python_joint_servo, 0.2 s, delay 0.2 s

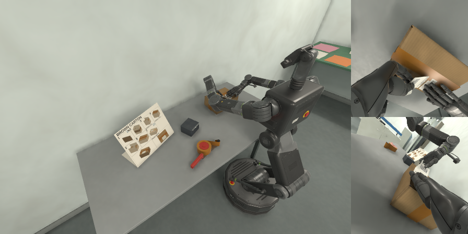R joints 50 29 -46 52 109 -78 -91, 523 -158 855, -1 37 -93, -2 93 37, 30, tips 55 104 74, 27 144 96, 4 154 101, -18 145 97, -41 125 83. L joints 68 10 -58 48 84 -96 108, 540 10 946, -32 -84 -44, 1 -47 88, 0, tips 15 -41 124, 21 -55 125, 4 -55 125, -13 -50 121, -27 -53 109. Torso joints 349. Base. Camera -394 950 1876, 67 -32 -67, -50 -86 -8
right.servo_j([0.866, 0.504, -0.797, 0.904, 1.907, -1.363, -1.583])
right.gripper.move(0.030)
right.move_thumb(0.055, 0.104, 0.074)
right.move_index(0.027, 0.144, 0.096)
right.move_middle(0.004, 0.154, 0.101)
right.move_ring(-0.018, 0.145, 0.097)
right.move_little(-0.041, 0.125, 0.083)
left.servo_j([1.194, 0.183, -1.013, 0.839, 1.458, -1.672, 1.888])
left.gripper.move(0.000)
left.move_thumb(0.015, -0.041, 0.124)
left.move_index(0.021, -0.055, 0.125)
left.move_middle(0.004, -0.055, 0.125)
left.move_ring(-0.013, -0.050, 0.121)
left.move_little(-0.027, -0.053, 0.109)
torso.move(0.349)
base.move(0.000, 0.000, 0.000)

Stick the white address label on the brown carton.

right.servo_j([0.868, 0.504, -0.801, 0.905, 1.902, -1.361, -1.579])
right.gripper.move(0.028)
right.move_index(0.027, 0.142, 0.098)
right.move_middle(0.005, 0.151, 0.105)
right.move_ring(-0.018, 0.144, 0.098)
left.servo_j([1.198, 0.192, -1.009, 0.848, 1.461, -1.681, 1.890])
left.gripper.move(0.016)
left.move_thumb(0.015, -0.030, 0.124)
left.move_index(0.021, -0.066, 0.124)
left.move_middle(0.004, -0.064, 0.125)
left.move_ring(-0.013, -0.059, 0.121)
left.move_little(-0.027, -0.063, 0.109)
